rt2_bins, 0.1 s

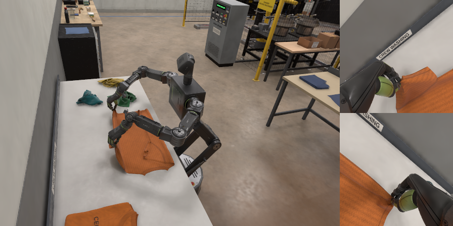R 537 -261 898, 0 0 -100, 100 -2 0, 0, tips 15 35 124, 21 50 125, 4 48 126, -12 47 122, -28 49 109. L 596 235 982, 0 0 -100, -100 1 0, 0, tips 16 -43 122, 21 -57 125, 4 -56 124, -13 -53 122, -27 -55 109. Base. Camera 725 1331 2001, -33 -75 -58, -93 35 8

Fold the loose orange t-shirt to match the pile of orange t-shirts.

0 124 128 129 128 128 128 255 128 128 128 128 128 128 128 128 128 128 128 128 128 128 128 117 128 132 128 128 128 255 128 128 128 128 128 128 128 128 128 128 128 128 128 128 128 128 128 128
